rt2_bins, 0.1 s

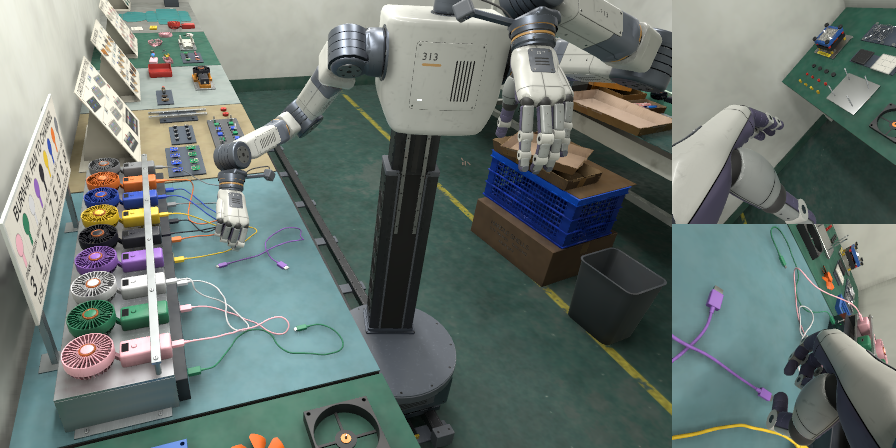R 246 -505 54, 12 -29 -95, 93 38 1, 11, tips 18 28 106, 18 66 108, 6 43 75, -9 40 66, -21 39 60. L 607 -15 498, 0 0 -100, -100 0 0, 96, tips 15 12 123, 21 -106 124, 4 -106 125, -13 -107 122, -28 -104 102. Base. Camera 1285 -321 791, -84 6 -54, 4 100 5

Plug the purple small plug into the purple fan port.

0 130 125 119 127 127 132 226 128 128 128 128 128 128 128 128 128 128 128 128 128 128 128 128 128 128 128 128 128 0 128 128 128 128 128 128 128 128 128 128 128 128 128 128 128 128 128 128
